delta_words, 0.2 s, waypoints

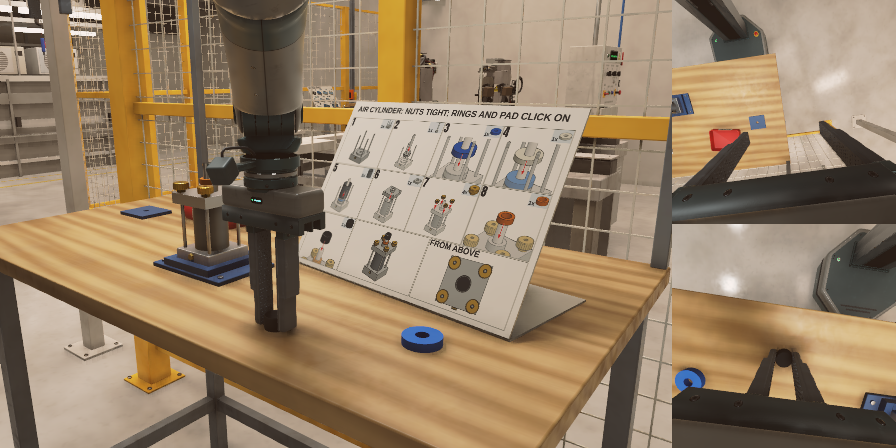R -78 285 664, 0 100 -1, -78 0 63, 29. L -638 -157 1348, 0 100 0, -79 0 62, 128. Base. Camera 1140, 0 24 97, 100 1 0

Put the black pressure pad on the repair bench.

R left 1 down 2 tipaway 0 open 17 L right 0 tipaway 0 B500500500
